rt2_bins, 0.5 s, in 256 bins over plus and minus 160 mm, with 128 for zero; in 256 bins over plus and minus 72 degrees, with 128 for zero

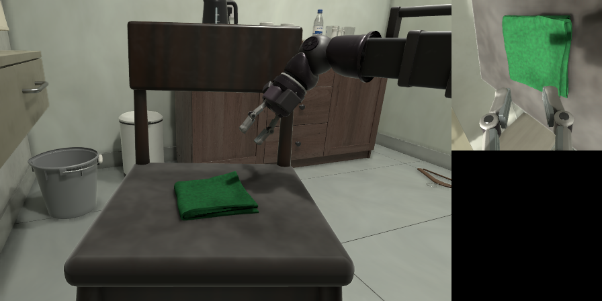R 628 270 594, 15 61 -78, -18 -76 -63, 30. Camera 135 590 755, 84 -44 -32, -46 -89 3

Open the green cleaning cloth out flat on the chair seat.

0 128 128 96 128 128 128 146
